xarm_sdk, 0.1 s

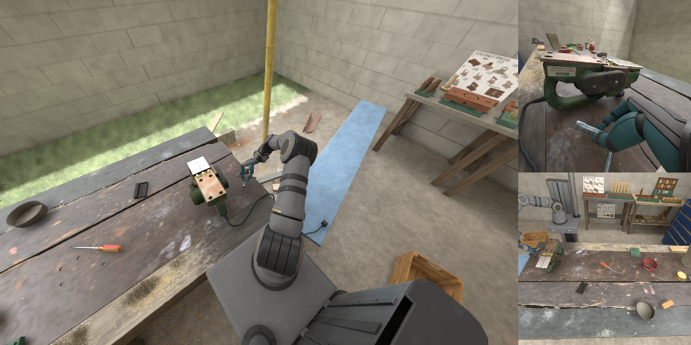R 430 -149 878, -43 46 -77, 78 62 -6, 0, tips 13 31 104, 14 49 105, 6 38 53. Base. Head -38 52. Camera -1 111 1559, 49 -39 -78, -62 -78 0
arm.set_servo_cartesian([430.0, -148.5, 878.3, -175.5, -39.1, 125.8])
arm.set_gripper_position(3)
arm.move_thumb(12.7, 30.6, 104.1)
arm.move_index(13.9, 49.4, 105.2)
arm.move_middle(5.5, 37.6, 53.4)
base.move(0.0, 0.0, 0.0)
head.move(-38.3, 51.5)

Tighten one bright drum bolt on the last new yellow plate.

arm.set_servo_cartesian([433.0, -151.8, 926.0, -175.5, -39.3, 126.0])
arm.set_gripper_position(0)
arm.move_thumb(13.7, 40.1, 101.1)
arm.move_index(14.9, 39.9, 102.2)
arm.move_middle(5.5, 37.2, 53.3)
base.move(0.0, -0.1, 0.0)
head.move(-38.2, 51.5)
